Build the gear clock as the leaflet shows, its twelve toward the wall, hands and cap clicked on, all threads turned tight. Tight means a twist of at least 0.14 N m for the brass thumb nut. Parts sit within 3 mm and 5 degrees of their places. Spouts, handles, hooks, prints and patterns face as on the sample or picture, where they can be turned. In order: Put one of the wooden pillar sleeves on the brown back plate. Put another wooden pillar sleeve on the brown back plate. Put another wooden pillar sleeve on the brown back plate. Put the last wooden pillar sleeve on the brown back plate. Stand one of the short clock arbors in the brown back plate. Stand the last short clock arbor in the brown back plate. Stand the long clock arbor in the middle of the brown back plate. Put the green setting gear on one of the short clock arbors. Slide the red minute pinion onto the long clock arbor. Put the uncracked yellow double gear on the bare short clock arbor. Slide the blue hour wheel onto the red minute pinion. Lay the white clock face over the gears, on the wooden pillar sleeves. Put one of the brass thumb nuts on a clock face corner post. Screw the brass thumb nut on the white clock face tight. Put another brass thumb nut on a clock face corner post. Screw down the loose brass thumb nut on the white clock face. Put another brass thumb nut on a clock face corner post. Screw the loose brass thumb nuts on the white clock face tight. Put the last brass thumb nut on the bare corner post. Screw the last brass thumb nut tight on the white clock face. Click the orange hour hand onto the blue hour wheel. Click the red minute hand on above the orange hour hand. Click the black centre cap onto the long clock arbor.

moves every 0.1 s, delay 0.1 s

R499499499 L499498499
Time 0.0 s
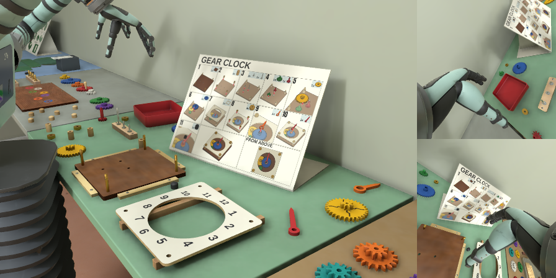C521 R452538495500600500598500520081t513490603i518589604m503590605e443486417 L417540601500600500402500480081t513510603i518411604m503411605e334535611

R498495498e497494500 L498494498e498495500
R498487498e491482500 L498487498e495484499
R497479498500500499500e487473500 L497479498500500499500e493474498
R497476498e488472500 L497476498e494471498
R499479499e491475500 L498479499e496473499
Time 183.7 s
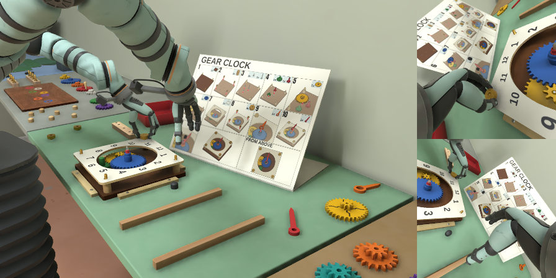C521 R487579465500600500532500595081t513492604i520586605m505586605e455495387 L450603528500600500400500498018t513475604i520445604m504446603e365536563

hold
Lm500513495
Lt501478492i498512496m501509497
L498498500t501480493i498511497m501508498
hold
Lt501477491i498513496m500510496
Lt502474490i497515495m499512495
L498498499500501500500t502472488i497516494m499514494
L498498500500507500500
L498498500500514500500t501475490i498515495m500512495
L498498500499517500500t501474489
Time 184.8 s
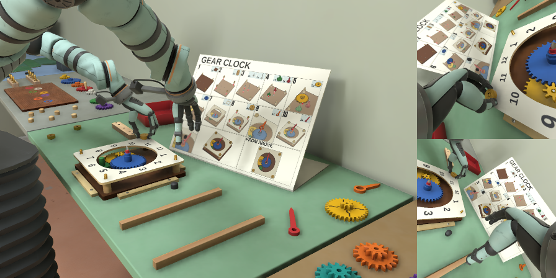C521 R487579465500600500532500595081t513492604i520586605m505586605e455495387 L450603528500600500400500502018t514476604i520445605m504446605e365536563

L499498500499517500500t500472488i498517494m501512494
L499498499500517500500
L498498498500517499500m500510495
L498498498500518499500
L498498499500517500500
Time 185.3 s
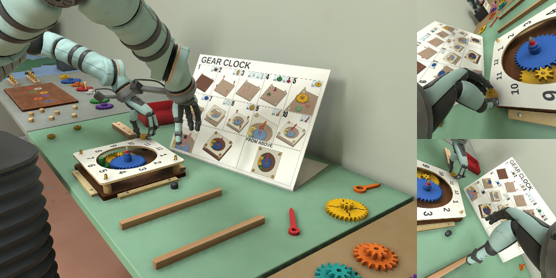C521 R487579465500600500532500595081t513492604i520586605m505586605e455495387 L450603528500600500407500536017t517476604i521445605m505448604e364537564

L498498499500510500500t496472487
hold
hold
Rt500505501i500498500m500497500 Lt495479492i497513496m500507497
Rt500511501i500492500m500492500 L498499499t498493498i499505499m500502499
Rt500514501i500489500m500488500 Lt500501500i501500500m500499500
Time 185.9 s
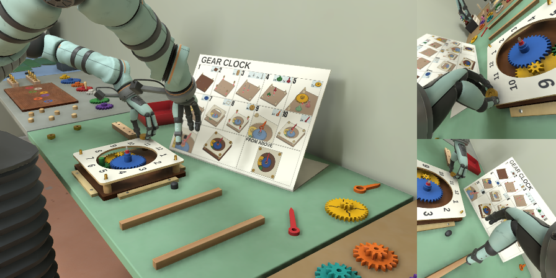C521 R487579465500600500532500595077t513495604i520584606m505585605e455495387 L450603528500600499412500547017t518476604i520444605m504448604e364539563

Rt500511500i500490500m500488500 Lt500501500i501499500
Rt500509500i500490500m500488500 Lt499501500i501499500m500498500
R497499502t500499500i500500499m500499500 Lt499502500i500498500m500497500
R489501511500498500500t500509499i500496499m500496499 Lt498506500i500495499m500493500
R480503521500495500500t500500499i500498500m500497500 L497497499t495510500i499492499m501487501
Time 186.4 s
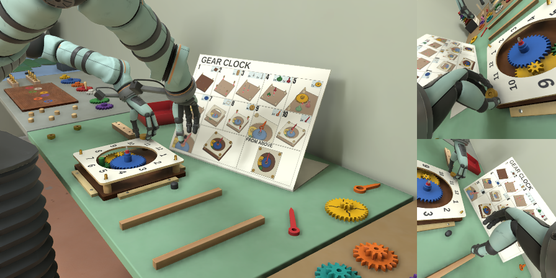C521 R486579466500600500532500595051t513507605i520572605m505571605e456496387 L450603528500600500412500547022t519478604i521442606m503446604e364539563

R473505531500493500500t500503499i500494500m500495500 L494486501t495508500i499493500m502489501
R468507537500492500500t500504500i500497500m500498500 L488476503m502494501e493481511
R465507540500492500500t501519497i499491499m500492498 L474474506500501500500t497501500
R464507540500492500500t500502500i500499500m500499500 L460477509
R465507540501492500500t501512498i500492500m500493499 L453482511500502500500
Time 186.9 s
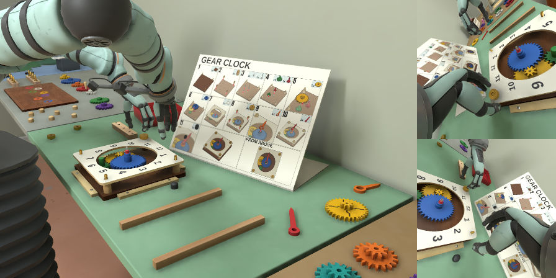C521 R470584485500600499518501598031t513520603i520563605m505563604e467515395 L442594530500600500412500548040t514487604i520434605m506434605e355530572

R465507540501491500500t499492501i501502501m500502501 L451485512
R465507539500491500500i500502500 L451488512500502501500
R465508539500492500500i500504500 L450489511
R466508539501492500500 L450489511499501501500
R466507539501492499500 L450489511499502501500
